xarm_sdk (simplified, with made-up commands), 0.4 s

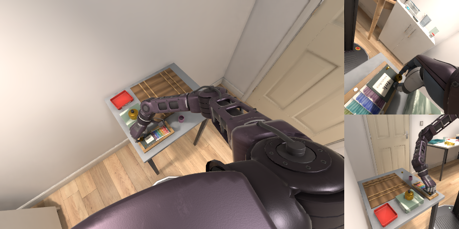R 401 22 825, 0 -1 -100, -37 93 -1, 13, tips 12 21 104, 13 58 105, 5 37 62, -8 35 55, -18 33 49. Base. Head -22 61. Camera 113 -26 1507, 46 -18 -87, -37 -93 0
arm.set_servo_cartesian([400.8, 21.7, 824.9, -179.6, -0.3, -158.4])
arm.set_gripper_position(137)
arm.move_thumb(12.4, 21.5, 104.3)
arm.move_index(13.0, 57.5, 105.4)
arm.move_middle(5.2, 36.6, 62.5)
arm.move_ring(-8.3, 34.5, 54.9)
arm.move_little(-17.9, 32.7, 49.5)
base.move(0.0, 0.0, 0.0)
head.move(-21.7, 60.5)

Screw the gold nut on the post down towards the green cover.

arm.set_servo_cartesian([400.8, 23.0, 826.0, -180.1, -0.3, -139.6])
arm.set_gripper_position(60)
arm.move_thumb(12.4, 29.2, 104.3)
arm.move_index(12.2, 56.9, 105.2)
arm.move_middle(5.2, 36.7, 62.7)
arm.move_ring(-8.3, 33.6, 55.5)
arm.move_little(-17.7, 32.7, 49.5)
base.move(0.0, -0.2, 0.0)
